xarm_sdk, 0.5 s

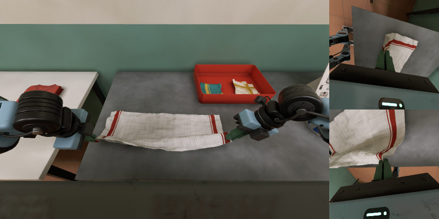R 366 -237 139, 1 40 -92, -9 -91 -40, 2. L 360 260 143, 19 1 -98, 98 0 19, 2. Base. Head 0 52. Camera 162 0 560, 62 0 -79, 0 -100 0
right.set_servo_cartesian([365.9, -236.7, 138.7, -156.5, 1.6, -5.1])
right.set_gripper_position(17)
left.set_servo_cartesian([360.0, 259.7, 143.2, 168.8, -0.6, 89.9])
left.set_gripper_position(17)
base.move(0.0, 0.0, 0.0)
head.move(0.0, 51.9)

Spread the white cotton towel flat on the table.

right.set_servo_cartesian([335.9, -236.5, 95.9, -157.8, 1.0, -3.2])
right.set_gripper_position(0)
left.set_servo_cartesian([331.2, 259.6, 99.3, 171.0, -0.3, 89.9])
left.set_gripper_position(42)
base.move(-0.1, 0.0, 0.0)
